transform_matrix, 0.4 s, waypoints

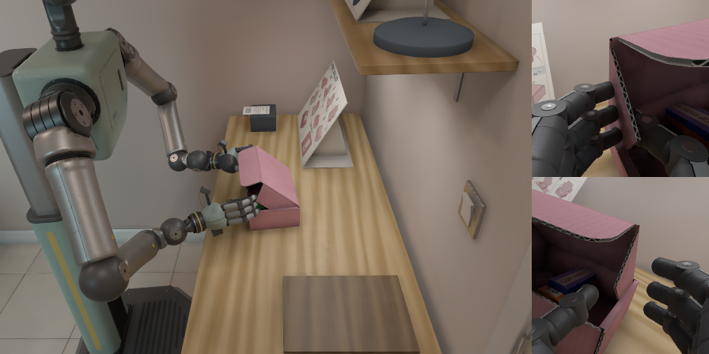R 464 -87 115, 92 39 5, 34 -86 37, 44, tips 0 -30 145, 23 36 146, 0 32 145, -23 29 146. L 514 147 108, 95 -30 11, -26 -92 -28, 0, tips 0 9 145, 23 -13 148, 0 -8 148, -23 -4 145. Base. Camera 471 -1100 903, 4 82 -57, 100 -7 -4
right matrix: -0.186 0.344 0.920 0.464 0.323 -0.863 0.388 -0.087 0.928 0.370 0.049 0.115; gripper: 0.044; thumb: 0.000 -0.030 0.145; index: 0.023 0.036 0.146; middle: 0.000 0.032 0.145; ring: -0.023 0.029 0.146
left matrix: -0.186 -0.263 0.947 0.514 -0.238 -0.923 -0.303 0.147 0.953 -0.282 0.109 0.108; gripper: 0.000; thumb: 0.000 0.009 0.145; index: 0.023 -0.013 0.148; middle: 0.000 -0.008 0.148; ring: -0.023 -0.004 0.145
base: 0.000 0.000 0.000

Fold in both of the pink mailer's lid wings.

right matrix: -0.174 0.629 0.757 0.467 0.612 -0.533 0.584 -0.104 0.772 0.565 -0.292 0.163; gripper: 0.051; thumb: 0.000 -0.035 0.145; index: 0.023 0.035 0.146; middle: 0.000 0.034 0.147; ring: -0.023 0.033 0.147
left matrix: -0.187 -0.271 0.944 0.515 -0.254 -0.915 -0.313 0.143 0.949 -0.298 0.102 0.105; thumb: 0.000 -0.005 0.137; index: 0.023 0.002 0.143; middle: 0.000 0.003 0.143; ring: -0.023 -0.002 0.144
